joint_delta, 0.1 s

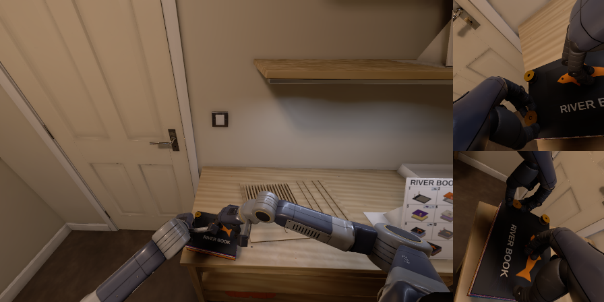R joints 47 62 -98 103 59 -52 2, 442 -50 66, 0 0 -100, 55 83 0, 50, tips 15 14 125, 23 80 125, 6 80 126, -10 40 66, -22 39 59. L joints 43 34 -87 112 5 -89 55, 444 91 67, 0 0 -100, -100 -5 0, 16, tips 15 -31 124, 24 -63 125, 5 -62 125, -10 -40 63, -21 -39 57. Torso joints 606. Base. Camera 119 -10 665, 82 -9 -57, -11 -99 0

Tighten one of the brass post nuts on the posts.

R503494492494497504496506t501497500i500500500m500503501r500500500l500500500 L561536470508593583385485t502480493i499508497m500510496r500500497l501500498 T499 B500500500
